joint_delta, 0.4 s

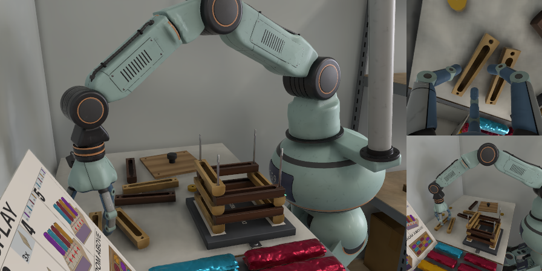R joints -17 48 70 -3 54 -160, 571 187 38, -1 0 -100, -100 2 1, 56, tips 0 -36 147, 31 18 147, -31 18 147. Torso joints 248. Base. Camera 537 885 444, -26 -92 -31, -96 27 0

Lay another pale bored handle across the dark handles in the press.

R501514499500486500499t500499500i500500500m500500500 B500500500
